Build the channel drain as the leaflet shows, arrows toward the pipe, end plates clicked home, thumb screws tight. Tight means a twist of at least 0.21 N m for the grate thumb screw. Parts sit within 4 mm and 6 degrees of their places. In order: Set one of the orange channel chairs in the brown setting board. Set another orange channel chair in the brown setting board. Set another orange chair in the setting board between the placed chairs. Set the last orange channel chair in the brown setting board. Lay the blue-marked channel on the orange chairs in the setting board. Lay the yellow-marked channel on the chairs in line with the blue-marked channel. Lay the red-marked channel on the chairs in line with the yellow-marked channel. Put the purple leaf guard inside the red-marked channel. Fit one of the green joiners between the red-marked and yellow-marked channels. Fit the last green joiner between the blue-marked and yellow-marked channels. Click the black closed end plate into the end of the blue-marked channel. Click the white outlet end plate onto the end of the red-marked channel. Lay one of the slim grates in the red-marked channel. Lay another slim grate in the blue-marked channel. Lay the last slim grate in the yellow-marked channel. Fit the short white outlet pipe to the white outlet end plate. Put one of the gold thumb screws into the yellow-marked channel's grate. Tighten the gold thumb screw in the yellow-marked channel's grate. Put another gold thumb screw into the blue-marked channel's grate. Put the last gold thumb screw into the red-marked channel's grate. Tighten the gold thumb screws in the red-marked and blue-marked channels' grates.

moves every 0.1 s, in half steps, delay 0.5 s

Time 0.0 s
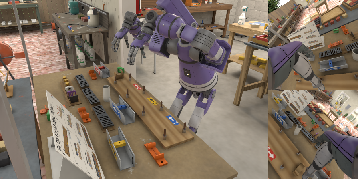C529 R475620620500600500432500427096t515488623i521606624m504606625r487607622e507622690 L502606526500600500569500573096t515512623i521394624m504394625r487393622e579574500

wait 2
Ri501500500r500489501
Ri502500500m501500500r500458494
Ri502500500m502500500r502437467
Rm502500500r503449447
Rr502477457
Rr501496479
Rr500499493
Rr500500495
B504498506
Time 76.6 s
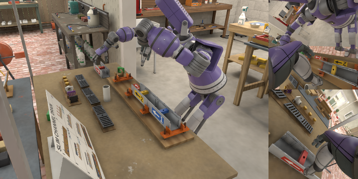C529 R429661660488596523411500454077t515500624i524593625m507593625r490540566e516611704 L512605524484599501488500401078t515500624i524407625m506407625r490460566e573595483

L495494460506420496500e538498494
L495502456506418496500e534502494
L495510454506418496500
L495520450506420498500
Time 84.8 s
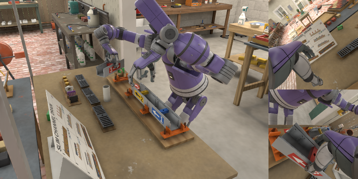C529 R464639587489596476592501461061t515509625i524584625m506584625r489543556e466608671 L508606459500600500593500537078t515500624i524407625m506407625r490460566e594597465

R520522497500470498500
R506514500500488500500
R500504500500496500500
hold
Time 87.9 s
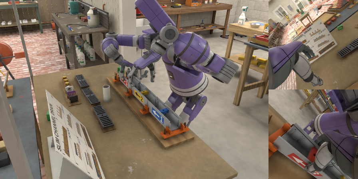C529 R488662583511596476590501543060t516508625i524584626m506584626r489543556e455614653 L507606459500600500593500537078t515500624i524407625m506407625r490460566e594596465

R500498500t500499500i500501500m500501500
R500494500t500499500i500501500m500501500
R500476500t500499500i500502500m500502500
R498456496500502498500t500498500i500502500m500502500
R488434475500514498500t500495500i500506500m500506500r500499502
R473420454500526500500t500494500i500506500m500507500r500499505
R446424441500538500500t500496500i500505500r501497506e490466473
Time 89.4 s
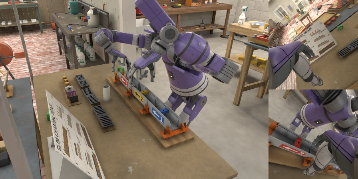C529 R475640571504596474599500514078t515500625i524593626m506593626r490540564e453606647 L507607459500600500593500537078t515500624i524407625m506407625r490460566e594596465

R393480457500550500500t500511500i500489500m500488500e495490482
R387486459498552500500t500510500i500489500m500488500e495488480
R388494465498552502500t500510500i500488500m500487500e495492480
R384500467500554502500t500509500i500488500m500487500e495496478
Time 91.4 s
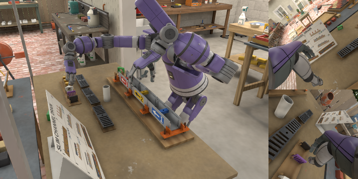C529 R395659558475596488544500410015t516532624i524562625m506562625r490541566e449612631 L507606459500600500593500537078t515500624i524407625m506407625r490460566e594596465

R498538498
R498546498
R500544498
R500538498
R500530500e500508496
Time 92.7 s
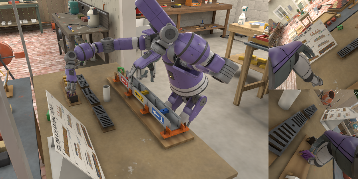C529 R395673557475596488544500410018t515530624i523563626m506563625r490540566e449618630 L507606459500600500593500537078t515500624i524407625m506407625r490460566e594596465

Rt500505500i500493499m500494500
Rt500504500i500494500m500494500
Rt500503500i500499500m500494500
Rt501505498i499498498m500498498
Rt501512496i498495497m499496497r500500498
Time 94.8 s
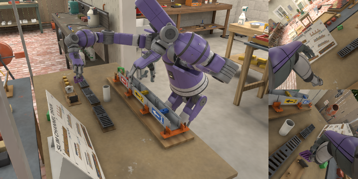C529 R413640552484598488560500420001t515538624i523554625m507554625r490541557e449602631 L508606459500600500593500537078t515500624i524407625m506407625r490460566e594596465

B488503494
B477507487
B465511480
B455515474
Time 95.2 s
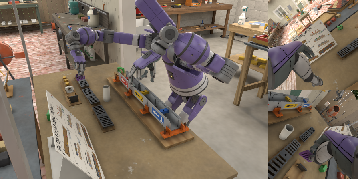C529 R414638552484598488560500420001t515538624i523554625m507554625r490542556e449602630 L507606459500600500593500537078t515500624i524407625m506407625r490460566e594596465

B447518470
B441520467
B439520465
B440520465
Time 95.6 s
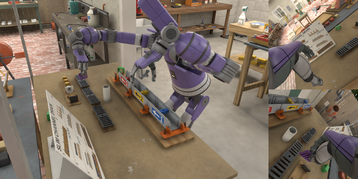C529 R421639559484598489557500418001t515538624i523554625m507554625r490543555e460602637 L511607463501600500594499533078t515500624i524407625m506407625r490460566e599596466

B442519467
B446518469
B454516473
B464512479
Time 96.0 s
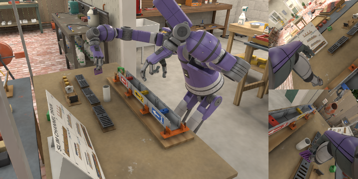C529 R445638579483598490549500413001t515538624i523554625m507554625r490543555e490602652 L525606475500600500597500524078t515500624i524407625m506407625r490460566e612596469

R492504499500500500500 B474508485
B486504492
hold
hold
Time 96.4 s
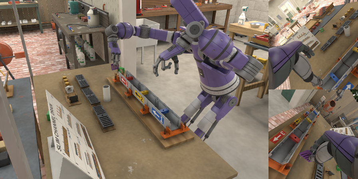C529 R469638596482598492540500409001t515538624i523554625m507554625r490543555e520602664 L540606484500600500599500515078t515500624i524407625m506407625r490460566e624596470

hold
hold
hold
hold
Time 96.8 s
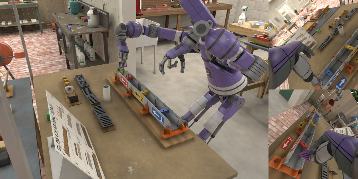C529 R477638600481598492538500407001t515538624i523554625m507554625r490543555e530602668 L544606487500600500599500512078t515500624i524407625m506407625r490460566e629596471

hold
R513510489500496498500
R527520478502492496500
R523524481502490496500
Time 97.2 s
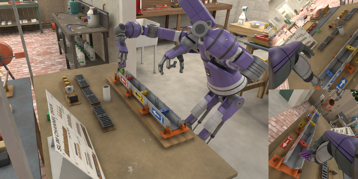C529 R476638600481598492538500407001t515538624i523554625m507554625r490543555e530602668 L543606487500600500599500512078t515500624i524407625m506407625r490460566e628596471

R513524487
R506514496500496498500
hold
R500500500500500500500
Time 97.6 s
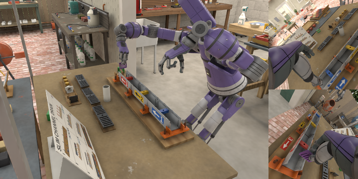C529 R479640598483598492540500409001t515538624i523554625m507554625r490543555e530603668 L543606487500600500599500512078t515500624i524407625m506407625r490460566e628596471

hold
R500502500
R498508500500502496500
R498514500500504494500
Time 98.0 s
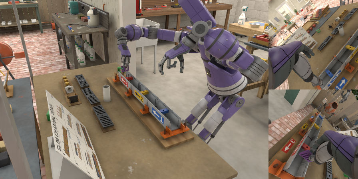C529 R481644596485599492544500410001t515538624i523554625m507554625r490543555e529605667 L543606487500600500599500512078t515500624i524407625m506407625r490460566e628596471

R498516500500504496500
R498518500
R500516502
R500514500
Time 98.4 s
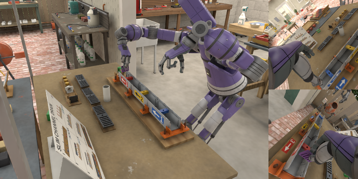C529 R481644596486599492543499410001t515538624i523554625m507554625r490543555e529605667 L543606487500600500599500512078t515500624i524407625m506407625r490460566e628596471

R496508498
R496504498
R500504500496500506500
R506504502495500512500
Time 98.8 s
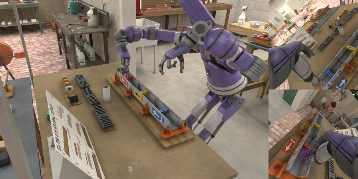C529 R480648596487599492542498409001t515538624i523554625m507554625r490543555e529607667 L543606487500600500599500512078t515500624i524407625m506407625r490460566e628596471

R508506505495500512500
R508506503495500510500
R504506502496500506500e507498516
R500506500
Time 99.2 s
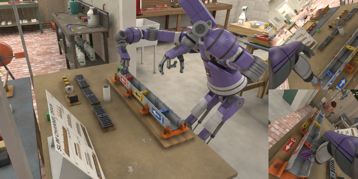C529 R480649596486599491542498409001t515538624i523554625m507554625r490543555e529608667 L543606487500600500599500512078t515500624i524407625m506407625r490460566e628596471

R500508500
R502510500
hold
R500500500
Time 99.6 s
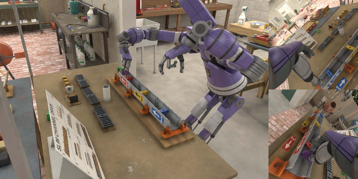C529 R481651597478597488541498409001t515538624i523554625m507554625r490543555e531608673 L543606487500600500599500512078t515500624i524407625m506407625r490460566e628596471

hold
hold
hold
hold
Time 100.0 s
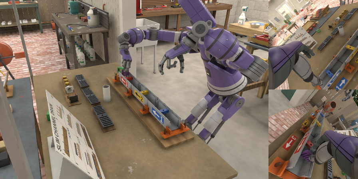C529 R481652597478597488542498409001t515538624i523554625m507554625r490543555e532609673 L543606487500600500599500512078t515500624i524407625m506407625r490460566e628596471

hold
R498500500
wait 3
R500510500
R502520498i499492497
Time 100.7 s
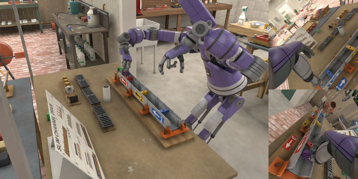C529 R481652597478597488542498409001t515538624i523554625m507554625r490543555e531609673 L543606487500600500599500512078t515500624i524407625m506407625r490460566e628596471

R502526498
R502528500
R502528500
R500524500
R500516500
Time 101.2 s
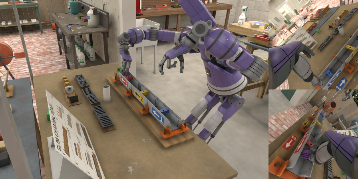C529 R481653597478597488542498409001t515538624i523554625m507554625r490543555e531610673 L543606487500600500599500512078t515500624i524407625m506407625r490460566e628596471

R500510500
hold
hold
Rt502513496i498494498m499494498
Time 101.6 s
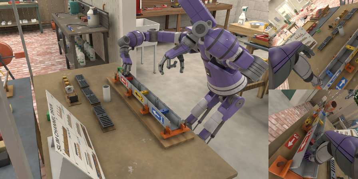C529 R481659596478597488542498409001t515538624i525554625m507554625r490543555e532613673 L543606487500600500599500512078t515500624i524407625m506407625r490460566e628596471

R500500500t501504499i499498499m500498499
R500498500t500499500i500501500m500501500
R500494500t500499500i500501500
R500478500t500498500i500502500m500502500
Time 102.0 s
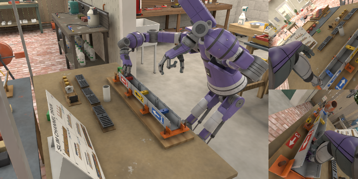C529 R481661596478597488542498409001t515538624i524554626m507554626r490543555e532613673 L543606487500600500599500512078t515500624i524407625m506407625r490460566e628596471

R498458504500502500500t500498500i500502500m500502500e500476502
R496448524502514496500t500495500i500507500m500506500r500499502
R489448551504528494500t500490500i500512500m500511500r500499505
R483462581503538492500t500487500i500515500m499514500r500498507
R479478604503544488500r500498506
R477490612501546488500t500495500i499505500r500499505e536490554
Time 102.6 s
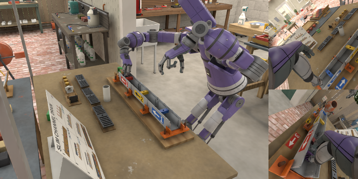C529 R481658596478597488541498409006t515535625i524556626m507556626r490543555e532611673 L543606487500600500599500512078t515500624i524407625m506407625r490460566e628596471

R475496618501548488500e537492552
R475504616501546488500r500500502e539498546
R475510616501546488500e534502538
R475518614499546488500r500500501e530504532
